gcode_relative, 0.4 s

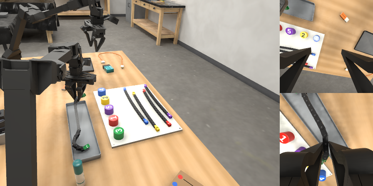R 271 -34 101, -3 -3 -100, -78 62 1, 10. L 414 148 239, -4 6 -100, -6 100 6, 66. Camera 143 -683 528, 46 71 -53, 86 -51 6

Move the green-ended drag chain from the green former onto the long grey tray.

T1 G91 G1 X-0.6 Y29.6 Z-64.6 A0.0 B0.0 C0.0 S5.5
T2 G91 G1 X-0.1 Y0.1 Z0.3
